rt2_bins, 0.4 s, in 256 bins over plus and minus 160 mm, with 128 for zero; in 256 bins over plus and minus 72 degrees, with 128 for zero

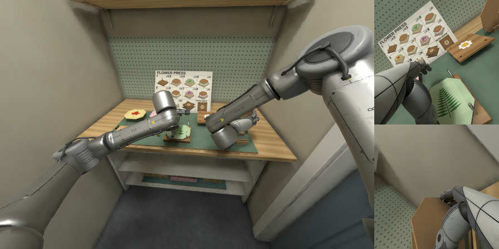R 718 -261 138, 99 -9 -9, -8 -99 6, 104, tips 7 -23 127, 25 123 129, 6 121 130, -11 122 126. L 696 60 68, 9 -4 -99, -99 6 -9, 104, tips 6 38 116, 25 -139 115, 7 -139 115, -11 -139 111. Base. Head 1 34. Camera 142 1 455, 83 1 -56, 1 -100 0

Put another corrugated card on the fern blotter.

0 138 165 141 114 147 144 0 128 128 128 128 129 127 128 128 128 128 128 128 150 200 138 129 128 127 0 128 128 128 127 128 128 128 128 128 128 128 128 128 128 128 128 128
